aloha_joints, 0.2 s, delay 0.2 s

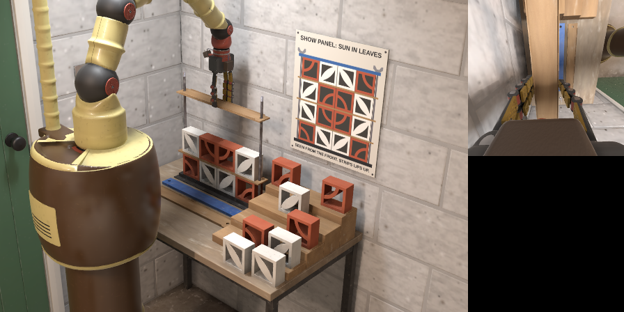R joints -14 26 32 73 0 48 100, 665 164 398, 0 0 -100, -100 -7 0, 57. Torso joints 410. Base. Camera -917 -1638 1255, 61 67 -41, 74 -67 1
[-0.250, 0.459, 0.561, 1.276, 0.005, 0.840, 1.744, 0.43, 0.410, 0.000, 0.000, 0.000]

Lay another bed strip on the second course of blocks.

[-0.249, 0.494, 0.578, 1.267, 0.007, 0.797, 1.746, 0.35, 0.410, 0.000, 0.000, 0.000]
